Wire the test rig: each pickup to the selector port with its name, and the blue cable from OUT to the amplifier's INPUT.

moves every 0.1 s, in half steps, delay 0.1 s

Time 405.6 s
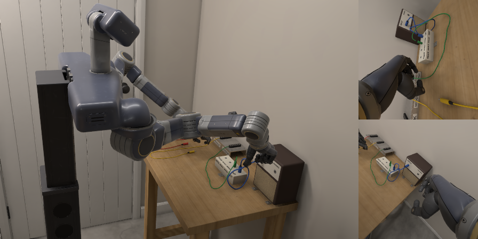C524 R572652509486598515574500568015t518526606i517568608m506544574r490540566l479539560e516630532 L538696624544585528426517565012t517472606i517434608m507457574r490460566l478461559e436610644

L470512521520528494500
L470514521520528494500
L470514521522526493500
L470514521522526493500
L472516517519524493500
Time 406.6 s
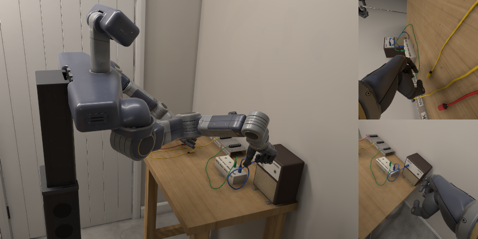C524 R572652509486598515574500568015t518526606i517568608m506544574r490540566l479539560e516630532 L527706634562572531455500589012t517472606i517434608m507457574r490460566l478461559e424621643

L499502497
hold
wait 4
L499496497
hold
hold
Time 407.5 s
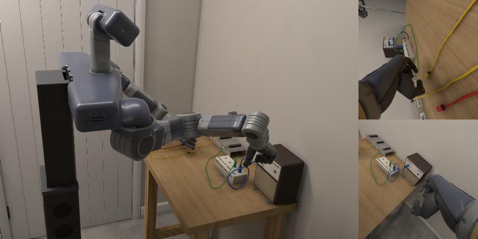C524 R572652509486598515574500568015t518526606i517568608m506544574r490540566l479539560e516630532 L528706634562572531455500589012t517472606i517434608m507457574r490460566l478461559e424621643

L499498497
hold
L499502497
L501510498
L501522498
L501530498
L501532498
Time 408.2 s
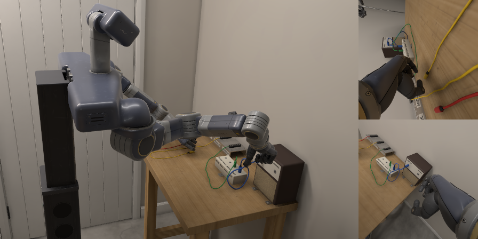C524 R572652509486598515574500568015t518526606i517568608m506544574r490540566l479539560e516630532 L528710634562572531455500589012t517472606i517434608m507457574r490460566l478461559e425625643

L499526497
L498520496
L499512497
L499508497
hold
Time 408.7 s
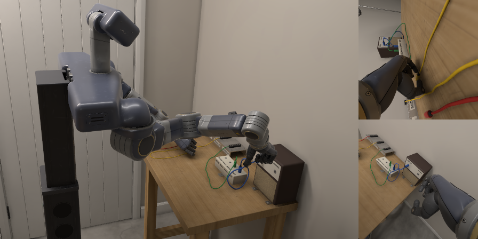C524 R572652509486598516574500568015t518526606i517568608m506544574r490540566l479539560e516630532 L528715634562572531455500589012t517472606i517434607m507457574r490460566l478461559e426630642

hold
Lt501498501i500502501
Lt501496501i501504501
hold
Lt501496500i501505500
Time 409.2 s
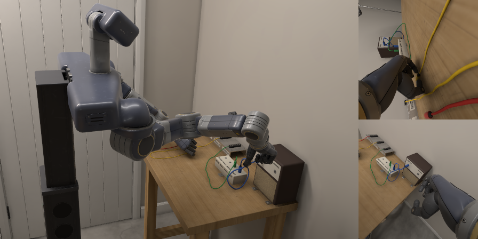C524 R572652508486598516574500568015t518526606i517568608m506544574r490540566l479539560e516630532 L528715633562572531455501589008t517470606i518436608m507457574r490460566l478461559e426630642

Li501505500
Li501505500
Lt501503500i501505500
Li500505500
Lt500503500
